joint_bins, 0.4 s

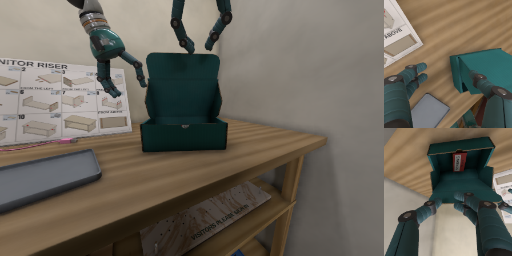R joints 145 53 -81 118 83 -93 8, 494 -35 251, 64 -6 -76, 4 100 -5, 22, tips 0 -20 145, 12 19 147, -12 19 147. L joints 136 71 -101 86 -60 65 -60, 615 174 168, 21 -31 -93, -17 -94 28, 81, tips 0 49 146, 12 -49 147, -12 -48 147. Torso joints 380. Base. Head -3 13. Camera 188 -4 136, 97 -5 -23, -5 -100 0

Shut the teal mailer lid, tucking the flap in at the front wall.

129 124 128 120 127 128 124 44 128 128 128 128 128 128 128 128 128 101 98 146 58 164 155 70 164 128 128 128 128 128 128 128 128 128 128 128 128 128 128 128
